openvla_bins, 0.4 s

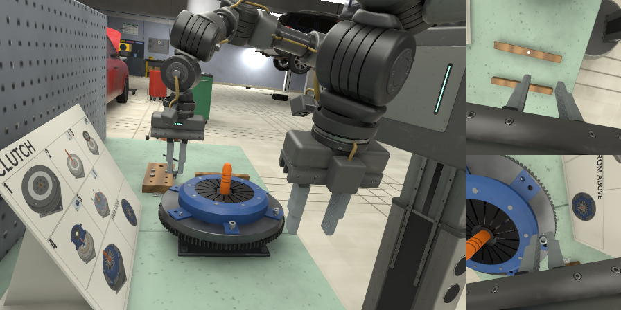R -130 29 717, -12 95 29, -98 -6 -19, 12. L 102 89 417, -15 88 45, 98 7 18, 40. Base. Camera 406, 12 -95 -29

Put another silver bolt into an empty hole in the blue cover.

139 156 85 128 128 128 1 128 128 128 128 128 128 93 128 128 128
